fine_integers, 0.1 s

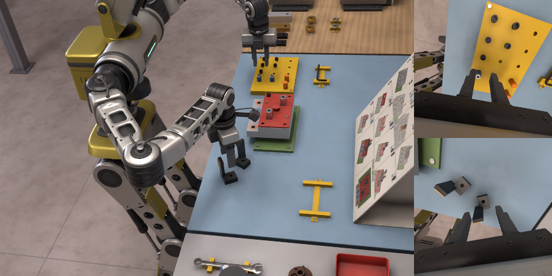R 355 -195 970, 0 0 -100, 51 -86 0, 50. L 375 290 960, 0 0 -100, 100 5 0, 28. Base. Camera 670 -1291 2017, -24 72 -65, 97 22 -12
35478,-19548,96989,30307,8235,5,5018,37518,28973,96026,-21618,-22769,-17,2813,0,0,0

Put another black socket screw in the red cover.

35489,-19527,97010,30301,8235,6,5018,36906,31002,94226,-18014,-25713,-12,2813,-1,-1,-5
